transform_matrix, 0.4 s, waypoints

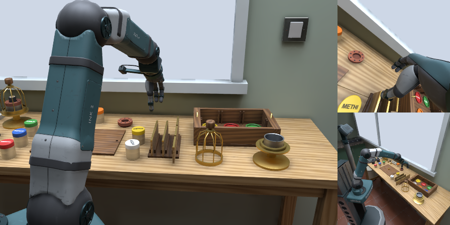R 529 380 121, 1 0 -100, 79 62 0, 71, tips 15 4 125, 24 90 126, 7 90 125. Camera -57 -495 516, 55 74 -38, 80 -60 -1
matrix: -0.617 0.787 0.005 0.529 0.787 0.617 -0.004 0.380 -0.007 0.001 -1.000 0.121; gripper: 0.071; thumb: 0.015 0.004 0.125; index: 0.024 0.090 0.126; middle: 0.007 0.090 0.125

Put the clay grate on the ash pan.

matrix: -0.764 0.645 -0.001 0.475 0.645 0.764 0.003 0.517 0.002 0.002 -1.000 0.053; thumb: 0.015 0.004 0.124; index: 0.024 0.090 0.125
